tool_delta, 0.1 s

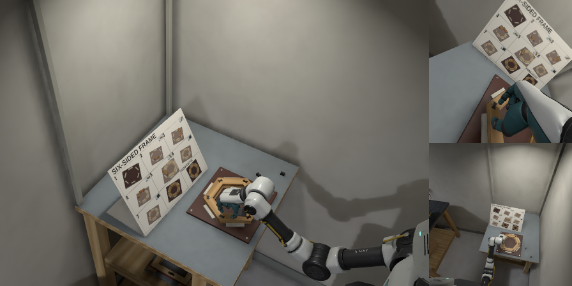R 145 1321 975, 0 100 1, -87 0 49, 17, tips 15 24 124, 15 69 125, 7 43 74, -10 40 66, -21 39 58. Base. Camera 1390, 5 70 71, 100 -7 0

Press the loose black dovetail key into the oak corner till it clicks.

R500495506500500500500t500500500i500500500r500500500l499500501 B500500500
